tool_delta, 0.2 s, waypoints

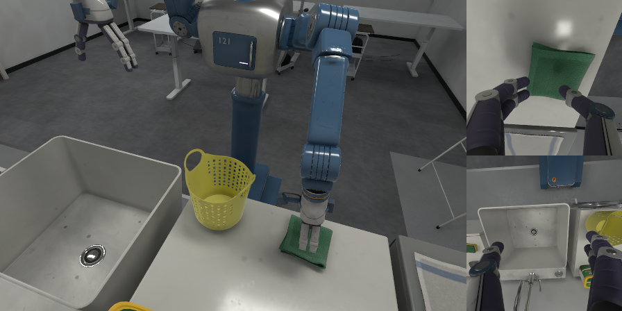R -315 257 651, 0 100 0, 95 0 -31, 126, tips 0 -75 146, 12 74 147, -12 74 147. L 214 571 359, 12 99 -7, 32 2 95, 46, tips 0 32 145, 12 -31 147, -12 -31 147. Camera 650, 2 66 75, 100 -4 0

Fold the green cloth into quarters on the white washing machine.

R500500500500500500500 L500499500500500500501t500500500i500500500m500500500
